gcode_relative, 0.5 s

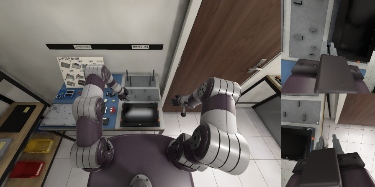R 433 -260 140, 52 14 -84, 26 -97 0, 30. L 495 102 70, 0 -43 -90, -100 0 -1, 11. Base. Head 0 55. Camera 14 -1 844, 57 0 -82, 0 -100 0

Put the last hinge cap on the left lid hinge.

T1 G91 G1 X0.4 Y0.0 Z-0.2
T2 G91 G1 X-6.6 Y-2.3 Z-21.3 A0.0 B0.0 C0.0 S8.5
